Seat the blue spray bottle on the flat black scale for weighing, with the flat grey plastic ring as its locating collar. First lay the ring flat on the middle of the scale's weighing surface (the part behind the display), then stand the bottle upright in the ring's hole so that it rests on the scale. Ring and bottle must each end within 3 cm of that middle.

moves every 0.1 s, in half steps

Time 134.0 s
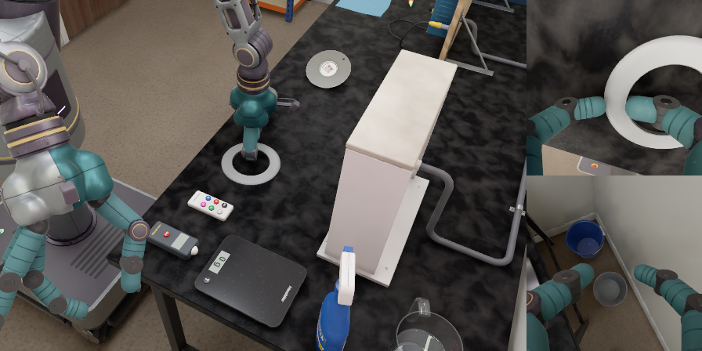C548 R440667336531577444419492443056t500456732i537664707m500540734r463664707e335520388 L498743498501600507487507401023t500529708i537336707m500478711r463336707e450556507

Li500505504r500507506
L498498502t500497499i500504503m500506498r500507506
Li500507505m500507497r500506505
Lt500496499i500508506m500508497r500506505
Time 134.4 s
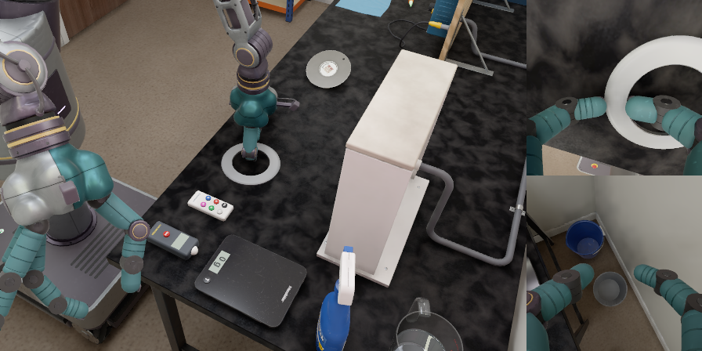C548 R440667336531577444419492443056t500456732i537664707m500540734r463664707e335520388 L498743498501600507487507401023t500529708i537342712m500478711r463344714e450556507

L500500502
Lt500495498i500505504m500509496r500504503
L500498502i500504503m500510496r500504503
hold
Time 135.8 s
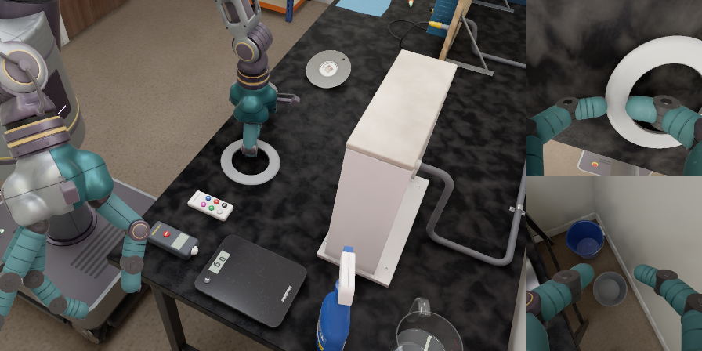C548 R440667336531577444419492443056t500456732i537664707m500540734r463664707e335520389 L498738498501600507487507401022t500530709i537358723m500479711r463358723e448551508

L501444474
L503448452t500488493i500504502m500518491r500504502
L501460428500498502500
L503472408t500487492i500503502m500519490r500503502
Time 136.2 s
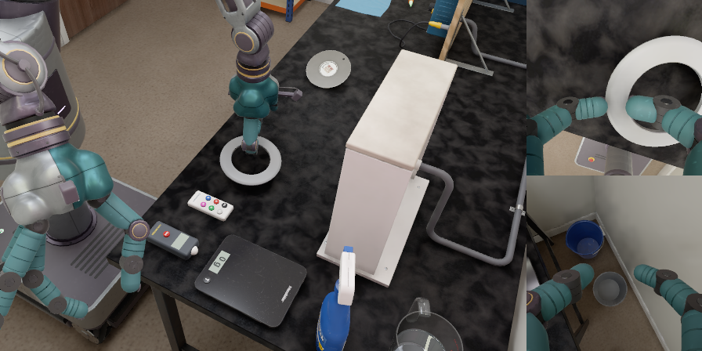C548 R440667337531577444419492443056t500456732i537664707m500540734r463664707e335520388 L498728488501600506487506401022t500530709i537362725m500479710r463362725e442546505

L504480396500498500500
L503480392500498500500t500486492i500503502m500520489r500503502
L503480392498498500500t500485492i500503502r500503502e485526450
L503482392t500485491i500503502m500521488r500504502e488530455
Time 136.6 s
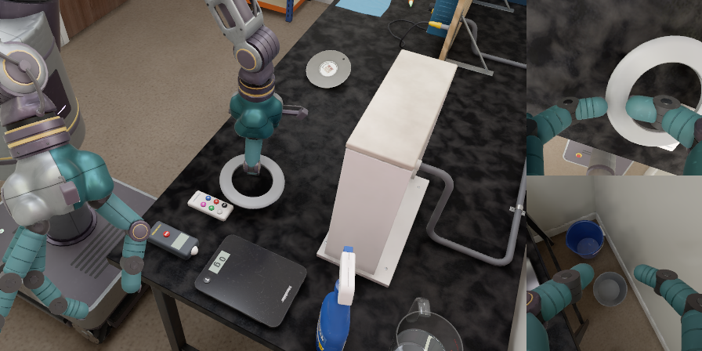C548 R440667336531577444419492443056t500456732i537664707m500540734r463664707e335519388 L499724465500600507490507401022t500530709i537365727m500479710r463365727e438549492

L502486396496498498500e488534455
L503492394496498498500t500484491i500503501m500522488r500503501
L505498394496498498500t500483490i500503501m500523487r500503501
L503504392496498500500i500503501r500503501
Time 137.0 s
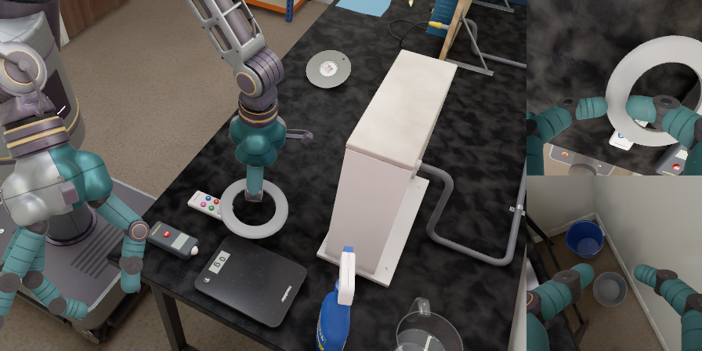C548 R440667336531577444419492443056t500456732i537664707m500540734r463664707e335519389 L501723441500600507491507401022t500530709i537369729m500479710r463369729e434558481

L503506394494498499500i500503501m500524486r500503501
L505508394494498497500
L505508394t500482489i500503502m500525486r500502501
L504510398494498497500i500503502r500502501
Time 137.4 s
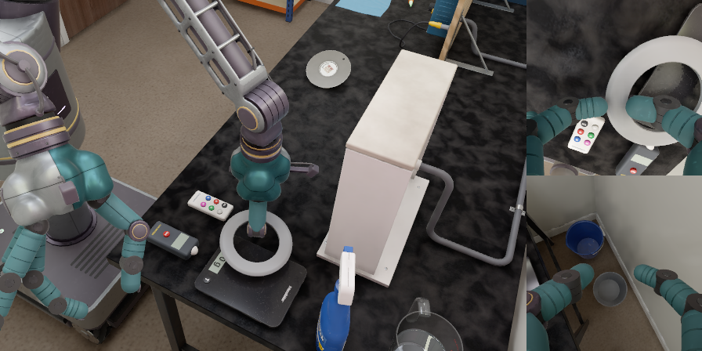C548 R440667336531577444419492443056t500456732i537664707m500540734r463664707e335519389 L501725420499600506493506400022t500530709i537372730m500479710r463372730e432573470

L505518412
L505526432i500503501r500502501
L504532458494500497500
L504530480
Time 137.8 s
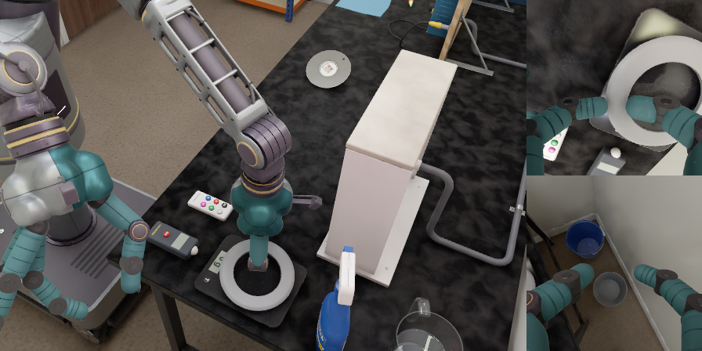C548 R440667336531577444419492443056t500456732i537664707m500540734r463664707e335519389 L502730401499600506494506400022t500530709i537376732m500479710r463374731e431591464

L502524496
L502514502
L500506504
hold
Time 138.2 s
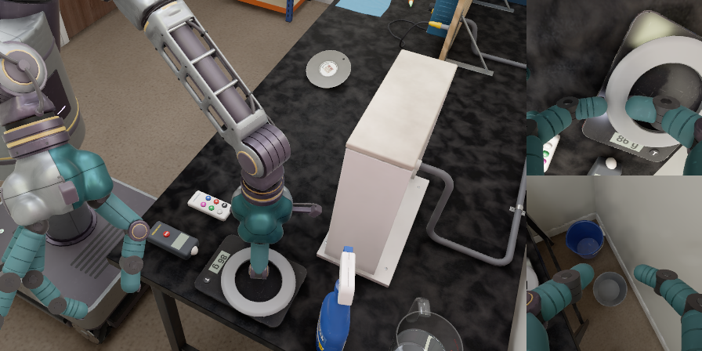C548 R440667336531577444419492443056t500456732i537664707m500540734r463664707e334519389 L503735400500600504494504400022t500529709i537376732m500479711r463375731e431593464

hold
L500496502
hold
hold
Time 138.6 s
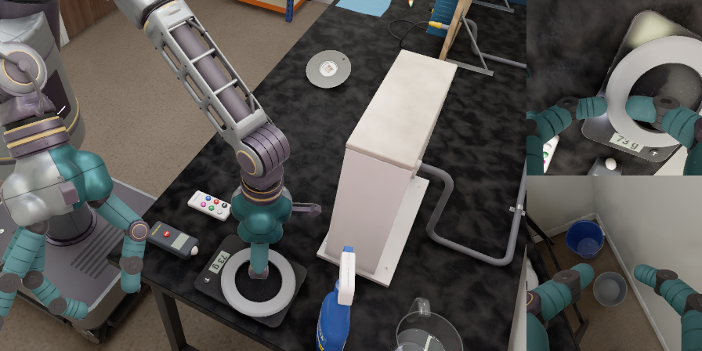C548 R440667336531577444419492443056t500456732i537664707m500540734r463664707e335519389 L503735400500600504494504400022t500529709i537376732m500479711r463375731e431593464

L499500506
L497504508
L497508510
L497506508
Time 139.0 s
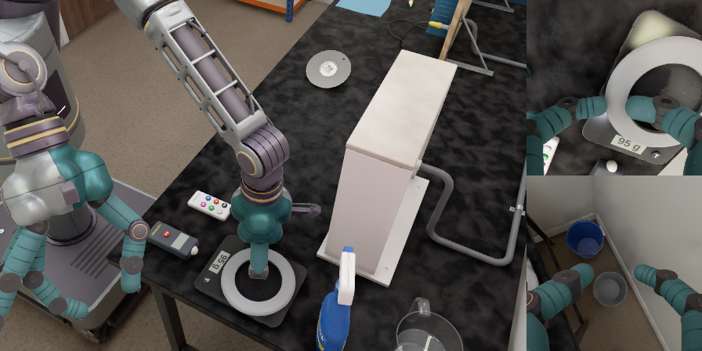C548 R440667336531577444419492443056t500456732i537664707m500540734r463664707e335519389 L503736400500600504494504400022t500529709i537376732m500479712r463375731e431593464

L497504506
L497502506
L498502504
L500500504
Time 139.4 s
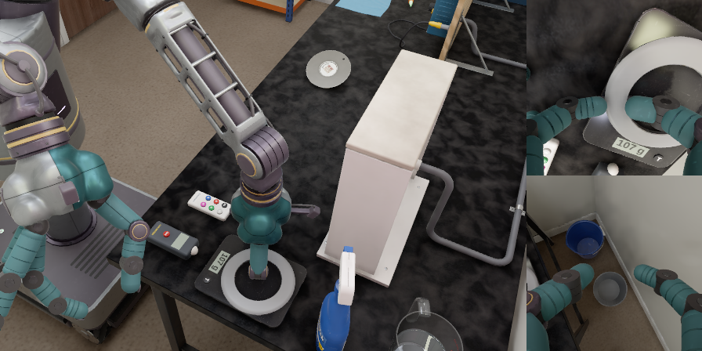C548 R440667336531577444419492443056t500456732i537664707m500540734r463664707e335519389 L502738401500600504494504400022t500529708i537376732m500478712r463375731e431594464

L500500504
L500500504m500527483r500501501
L498500502
L498496504
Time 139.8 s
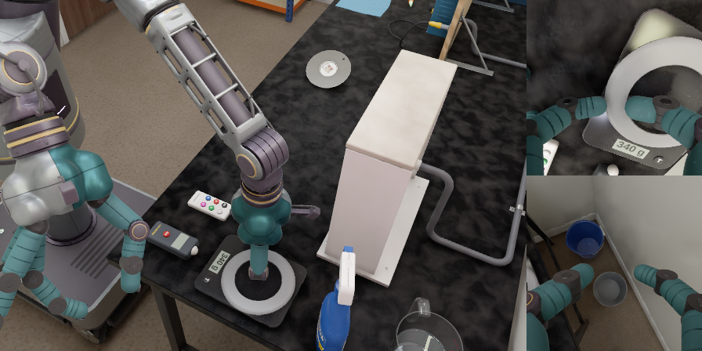C548 R440667336531577444419492443056t500456732i537664707m500540734r463664707e335519389 L503738401500600504494504400022t500529708i537376732m500478712r463375732e432594464

hold
hold
hold
hold
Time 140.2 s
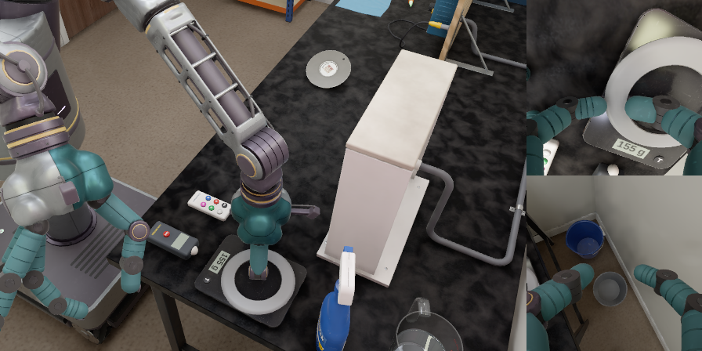C548 R440667336531577444419492443056t500456732i537664707m500540734r463664707e335519389 L502738401500600504494504400022t500529708i537376732m500478712r463375732e432594464

hold
Lt500490495m500517491
Lt500498499m500503499
Lt500501500m500499500
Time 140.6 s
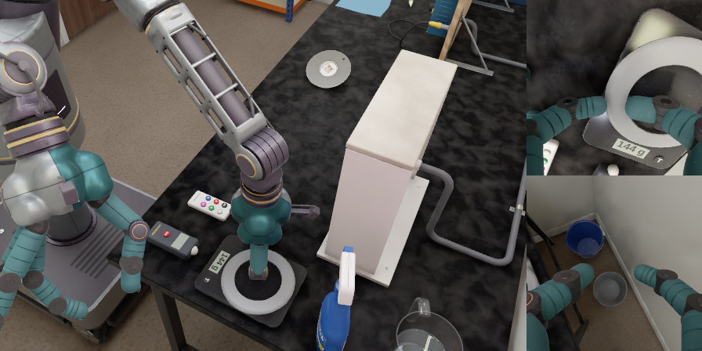C548 R440667336531577444419492443056t500456732i537664707m500540734r463664707e335519389 L502738401500600504494504400022t500529708i537376732m500478712r463375732e432594464

Lt500502500m500498500
Lt500503500m500497500
L500496502t500504500i500497499m500496500r500497499
Lt500505500i500480489m500492499r500479489
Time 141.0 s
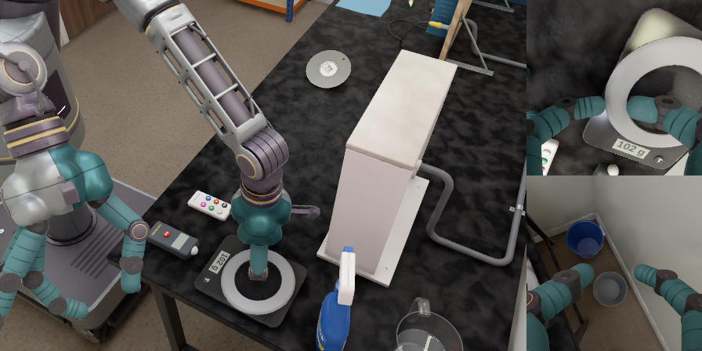C548 R440667336531577444419492443056t500456732i537664707m500540734r463664707e335519389 L503738401500600504494504400027t500531708i537376732m500476712r463375732e432594464

Lt500502500i500478488m500494499r500475486
Li500478487m500496499r500478487
Lt500499500i500481487r500482487
Li500483487r500486488
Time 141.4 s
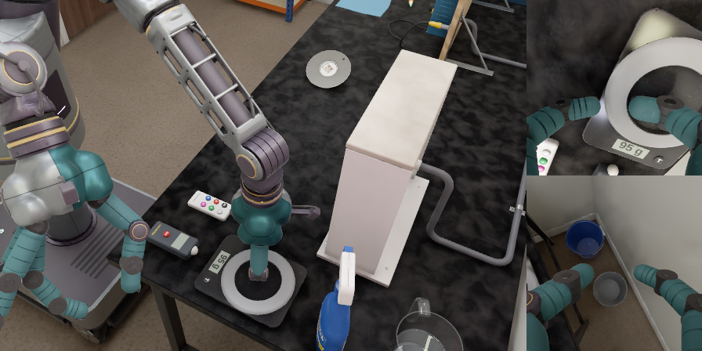C548 R440667336531577444419492443056t500456732i537664707m500540734r463664707e335519389 L503738401500600504494504400035t500533708i537350718m500470711r463348717e432595464

Li500487490r500489490
Li500492494r500493494
Lr500496497
hold
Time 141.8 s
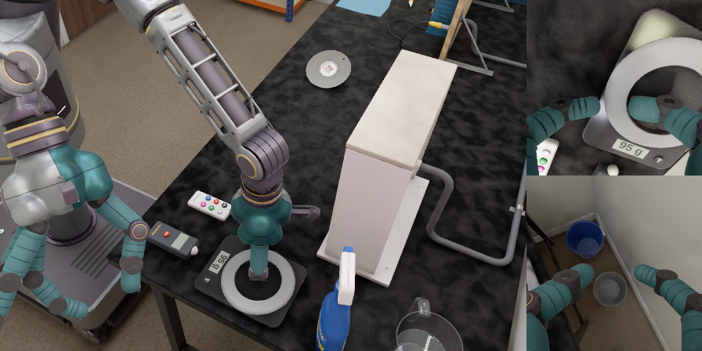C548 R440667336531577444419492443056t500456732i537664707m500540734r463664707e335519389 L503738401500600504494504400034t500533708i537336707m500470711r463336707e432595464

Li500499499
hold
L498496504
L497494506
hold
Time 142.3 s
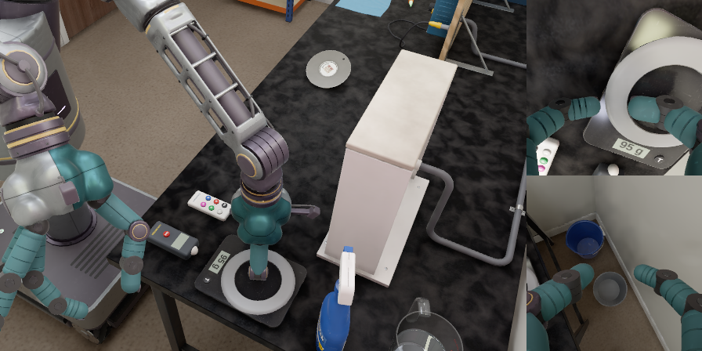C548 R440667336531577444419492443056t500456732i537664707m500540734r463664707e335519389 L502738401500600504494504400034t500533708i537338708m500470711r463336707e432594464

hold
L498498502
hold
R502496504 L498494502
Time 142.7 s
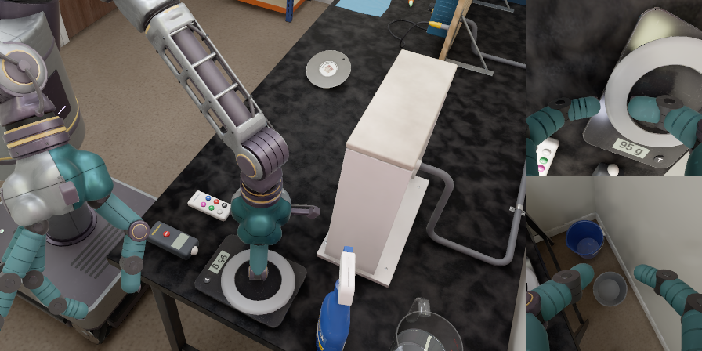C548 R440667336531577444419492443056t500456732i537664707m500540734r463664707e335519389 L502738401500600504494504400034t500533708i537338708m500470711r463336707e431594464

R504498504498500498500 L498490502
R515504510492498495500 L500474504
R528510517487496493500 L499458506
R548518525479496488500 L500442518
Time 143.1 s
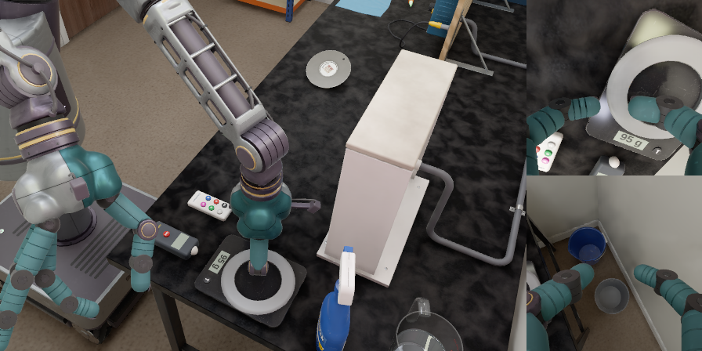C548 R445669338535572440419491442056t500456732i537664707m500540734r463664707e338522387 L502732402500600503494503400034t500533708i537338708m500470711r463336707e431590465

R565526533474494483500 L503434534
R581532538472494481500 L508432559
R590534543472492481500e605600472 L510434579
R596534546474492481500e607608478 L511440596
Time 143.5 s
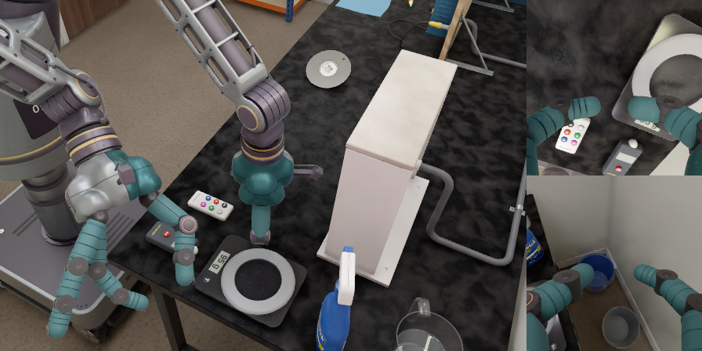C548 R463676345546555430421490439056t500456732i537664707m500540734r463664707e356537382 L504719415501600502494502400034t500533708i537338708m500470711r463336707e431571470

R596536544476492482500 L510444601
R596538544478490482500 L512448604
R596538544480488482500e596608510 L514450606
R596538542484488482500e583606512 L511454608
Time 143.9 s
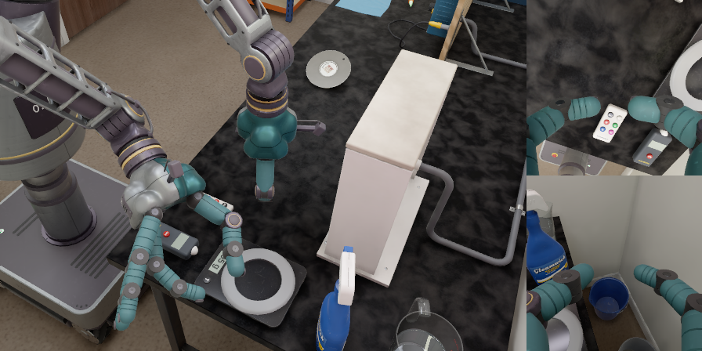C548 R484684354556538427424490436056t500456732i537664707m500540734r463664707e377558383 L506709437502600502494502400034t500533708i537338708m500470711r463336707e432552482

R596538542486488481500e575604515 L511458608
R596538542488486479500e566600519 L512464600
R594536542490482479500e565590531 L511468588
R591536535492482479500e573568557 L507476567
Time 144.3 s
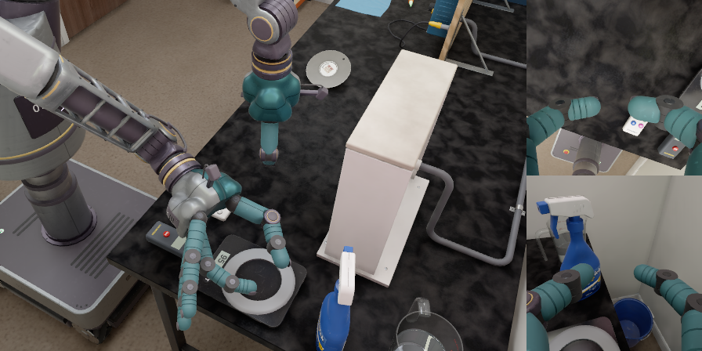C548 R506692362567524429428495430056t500456732i537664707m500540734r463664707e392577389 L508702456501600502494502400034t500533708i537338708m500470711r463336707e433541495

R589534531494482481500e575556574 L504484543
R578526522495484485500e563542573 L502490520
R561516508497490490500e550534563
R540506500501494494500e532520543
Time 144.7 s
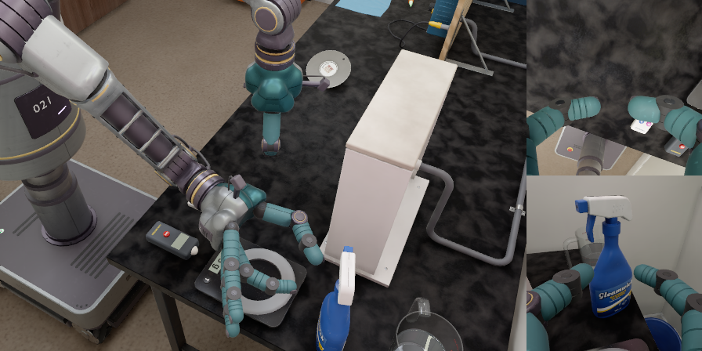C548 R522698366575513435435499424056t500456732i537664707m500540734r463664707e406587404 L509700460500600503494503400034t500533708i537338708m500470711r463336707e434539498

R522498496502496498500e516510522
R507496495
hold
R498494500
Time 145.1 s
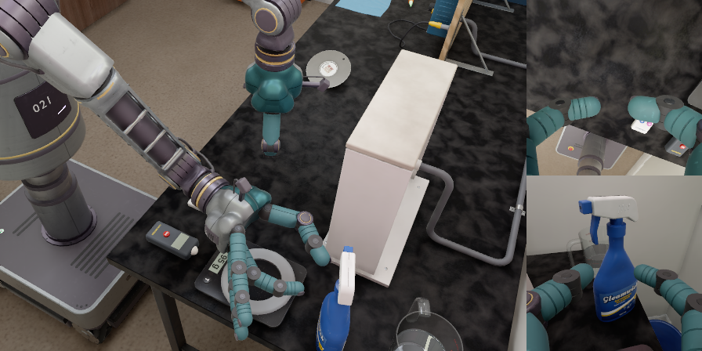C548 R524698365576514436436500423056t500456732i537664707m500540734r463664707e407587407 L509700460500600504495504400034t500533708i537338708m500470711r463336707e434539497

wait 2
L498496502
R498496500
L498496500
R498496500
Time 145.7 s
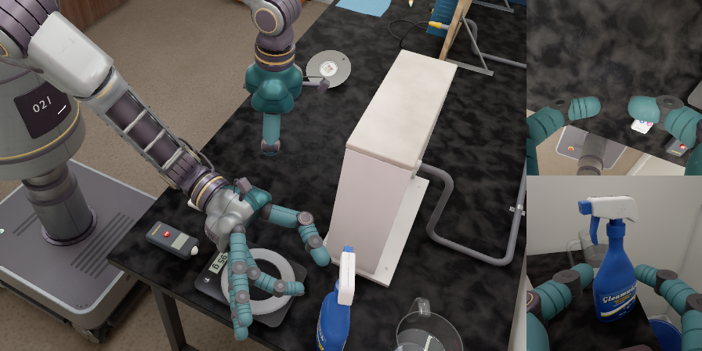C548 R524698365576514436436500423056t500456732i537664707m500540734r463664707e407587406 L509700460500600504494504400034t500533708i537338708m500470711r463336707e434539497

hold
R498496500
hold
R500496498t500504500m500496500
R507498493500502500500t500505500e511514513
R516498485500504500500t500501500m500501500e518514526
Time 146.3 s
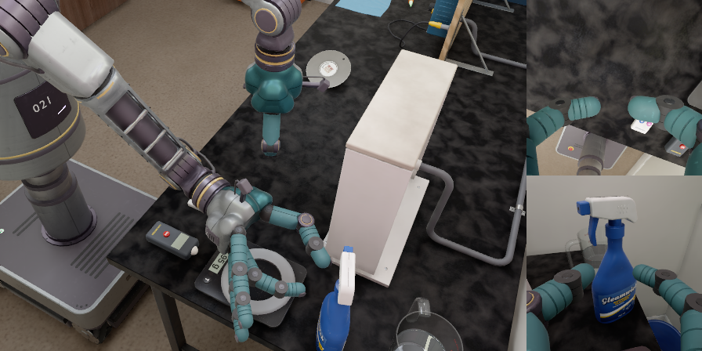C548 R525698364576514436435500424051t500459732i537664707m500538734r463664707e408587407 L509700460500600504494504400034t500533708i537338708m500470711r463336707e434539497

R524498478500504500500t500505499i500498502m500492499r500498502e523514536
R531496469500504500500t500501500i500501500m500499500r500501500e524514541
R535496467500504500500t500505499i500499501m500494499r500499501e524520541
R533494469t500501501i500501499m500501501r500501499e522518540
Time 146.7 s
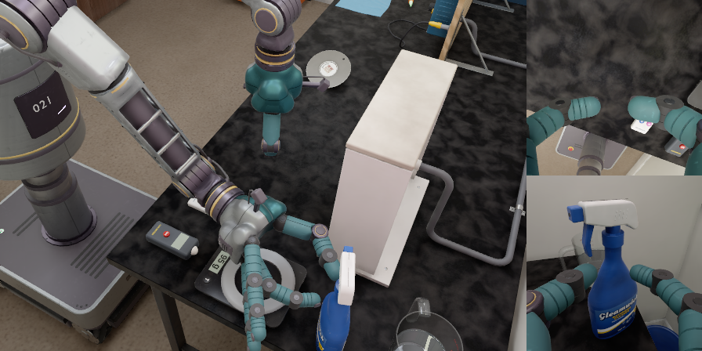C548 R532698357574513434434500425045t500461731i537664706m500535734r463664707e412589415 L509700460500600504494504400034t500533708i537338708m500470711r463336707e434539497

R527496475e517520530
R520494482i500504496r500504496e509518513
R511494487t500499500i500504496m500501500r500504496e504516502
R507496491e502514500 L498496500
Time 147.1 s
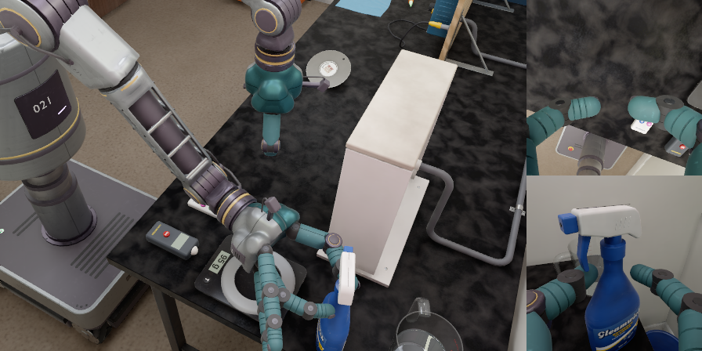C548 R537698353574513434433500426045t500462732i537661709m500535735r463661709e414591419 L509700460500600504494504400034t500533708i537338708m500470711r463336707e434539497

Ri500504496
Rr500505495
Ri500505495r500505495
R498494502
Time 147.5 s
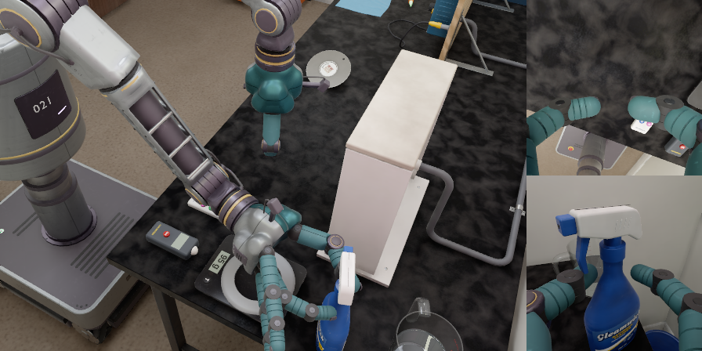C548 R538698352574514434433500426046t500461732i537661710m500536735r463661710e414592419 L509700460500600504494504400034t500533708i537338708m500470711r463336707e434539497

hold
hold
R498496502
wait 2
Rt500502500i500503497m500498500r500504497
Rt500505500m500495500
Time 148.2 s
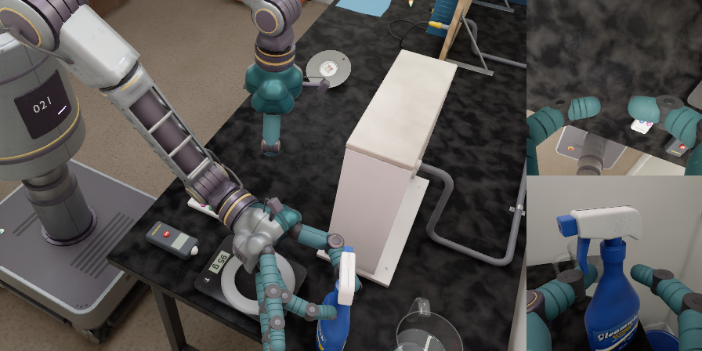C548 R538698353574514434433500426045t500462732i537660710m500535735r463662708e414591419 L509700460500600504494504400034t500533708i537338708m500470711r463336707e434539497

hold
Rt500505500m500495500
Rt500505500m500495500
Rt500505500i500505495m500495500
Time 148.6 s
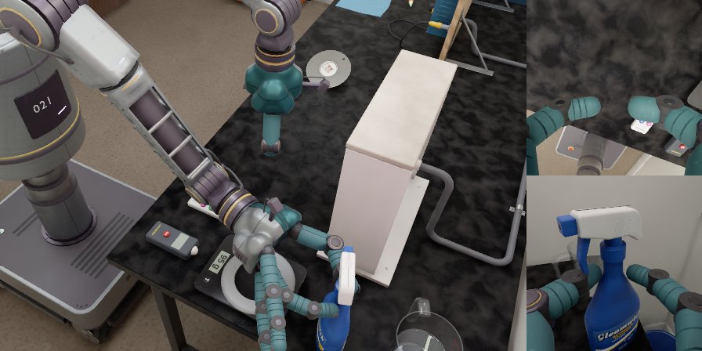C548 R538698353574514434433500426034t500467732i537659711m500530735r463664707e414591419 L509700460500600504494504400034t500533708i537338708m500470711r463336707e434539497

Rt500505500m500495500
Rt500501500m500495500
Rt500501500m500499500
Rt500509497i500504497m500488496r500497503
Rt500519493i500499500m500474489r500490508
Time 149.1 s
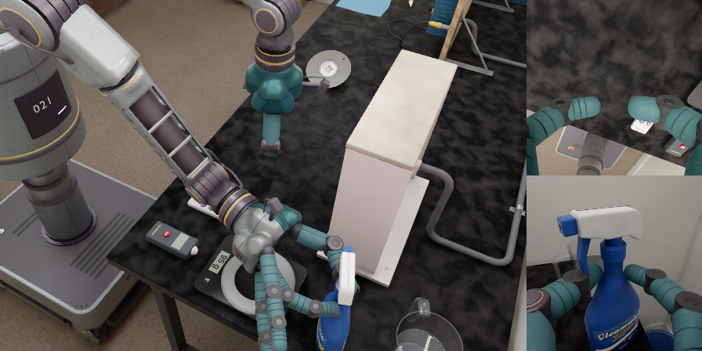C548 R538698353574514434433500426029t500469732i537658712m500526735r463664707e414591419 L509700460500600504494504400034t500533708i537338708m500470711r463336707e434539497

Rt500528488i500494505m500461481r500490508
R498496502i500490508r500490508
R498494502t500527489i500490508m500461482r500490507
R498492502i500490508r500490507
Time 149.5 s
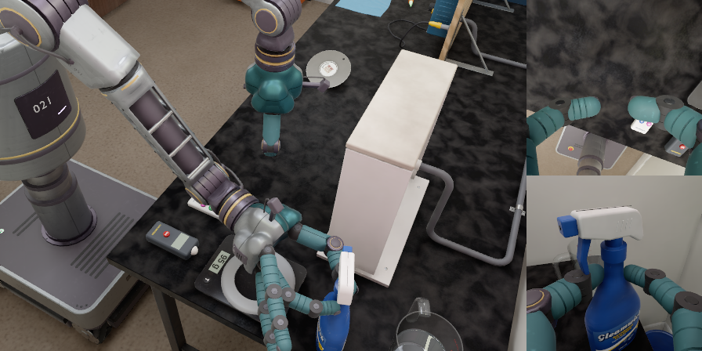C548 R538698353574514434433500426024t500472731i537653717m500524734r463653715e414591419 L509700460500600504494504400034t500533708i537338708m500470711r463336707e434539497

R498484502i500491506r500489507
R498474502r500489507
R496458502r500489506
R493446505r500489506
